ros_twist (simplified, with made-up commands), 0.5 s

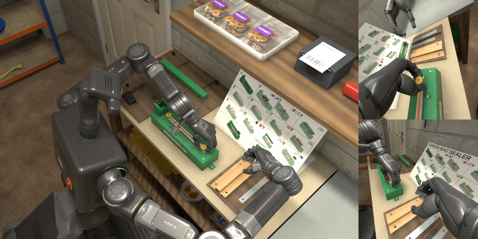R 523 -303 950, -28 44 -85, 64 75 17, 35, tips 15 22 124, 21 72 125, 4 72 125, -12 73 122, -28 74 109. L 459 -126 883, 0 0 -100, -62 79 0, 16, tips 20 -31 124, 23 -62 125, 6 -61 125, -10 -43 56, -22 -42 51. Base. Camera -14 -746 2000, 32 55 -77, 86 -51 0

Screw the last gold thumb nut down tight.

right_twist: {linear: {x: 0.000, y: 0.000, z: 0.000}, angular: {x: 0.00, y: 0.00, z: 0.00}}
right_gripper: {position: 0.035}
right_thumb: {thumb_x: 0.000, thumb_y: 0.000, thumb_z: 0.000}
right_index: {index_x: 0.000, index_y: 0.000, index_z: 0.000}
right_middle: {middle_x: 0.000, middle_y: 0.000, middle_z: 0.000}
right_ring: {ring_x: 0.000, ring_y: 0.000, ring_z: 0.000}
right_little: {little_x: 0.000, little_y: 0.000, little_z: 0.000}
left_twist: {linear: {x: 0.000, y: 0.000, z: 0.000}, angular: {x: 0.01, y: 0.00, z: 0.08}}
left_gripper: {position: 0.019}
left_thumb: {thumb_x: 0.014, thumb_y: 0.038, thumb_z: 0.012}
left_index: {index_x: 0.001, index_y: -0.021, index_z: 0.006}
left_middle: {middle_x: 0.000, middle_y: -0.020, middle_z: 0.008}
left_ring: {ring_x: 0.000, ring_y: 0.000, ring_z: 0.000}
left_little: {little_x: 0.000, little_y: 0.000, little_z: 0.000}
cmd_vel: {linear: {x: 0.000, y: 0.000}, angular: {z: 0.000}}
